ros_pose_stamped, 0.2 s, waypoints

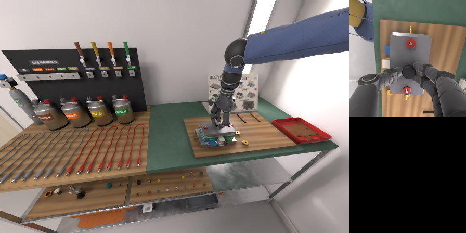R 688 -25 127, 0 0 -100, 88 48 0, 22, tips 0 -23 176, 15 23 178, -15 21 178. Base. Camera 139 26 539, 76 28 -59, 35 -94 0
pose: {position: {x: 0.6884, y: -0.0255, z: 0.1275}, orientation: {x: 0.510, y: 0.860, z: 0.000, w: 0.001}}
gripper: {position: 0.0223}
thumb: {thumb_x: 0.0000, thumb_y: -0.0229, thumb_z: 0.1758}
index: {index_x: 0.0152, index_y: 0.0225, index_z: 0.1784}
middle: {middle_x: -0.0152, middle_y: 0.0212, middle_z: 0.1776}
base: {forward: 0.0000, left: 0.0000, turn_left: 0.000}

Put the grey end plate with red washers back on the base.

pose: {position: {x: 0.6882, y: -0.0259, z: 0.1192}, orientation: {x: 0.510, y: 0.860, z: 0.000, w: 0.001}}
gripper: {position: 0.0073}
thumb: {thumb_x: 0.0000, thumb_y: -0.0001, thumb_z: 0.1658}
index: {index_x: 0.0152, index_y: 0.0016, index_z: 0.1704}
middle: {middle_x: -0.0152, middle_y: 0.0043, middle_z: 0.1714}
